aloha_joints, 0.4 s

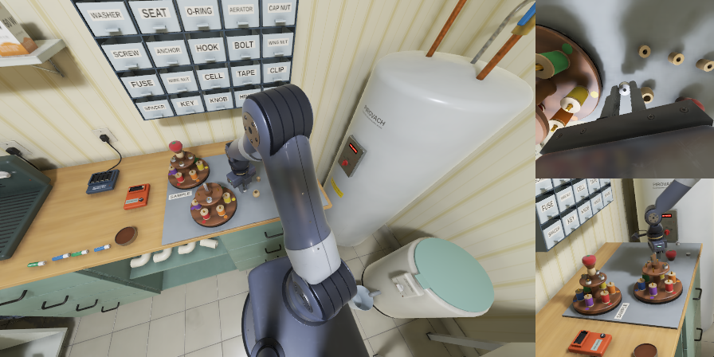R joints -19 41 91 0 48 -12, 490 150 57, 0 0 -100, 52 -85 0, 20. Torso joints 560. Base. Camera 23 145 700, 61 -13 -78, -20 -98 1
[-0.331, 0.718, 1.580, -0.002, 0.837, -0.216, 0.18, 0.560, 0.000, 0.000, 0.000]

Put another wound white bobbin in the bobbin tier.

[-0.382, 0.591, 1.455, -0.004, 1.088, -0.333, 0.00, 0.560, 0.000, 0.000, 0.000]
